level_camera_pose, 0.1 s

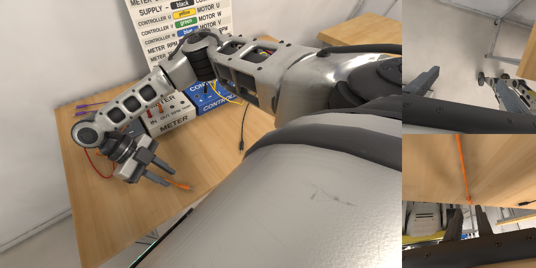R -90 427 164, 68 70 -22, 30 1 95, 25. L -487 262 -177, -11 98 17, 83 0 56, 110. Base. Head -43 54. Camera 478, 0 81 58, 100 0 0
R478607291568570478530501595025 L378566206489598517583500556110 B500500500 E500500

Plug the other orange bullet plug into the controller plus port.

R478607291567571478530501596025
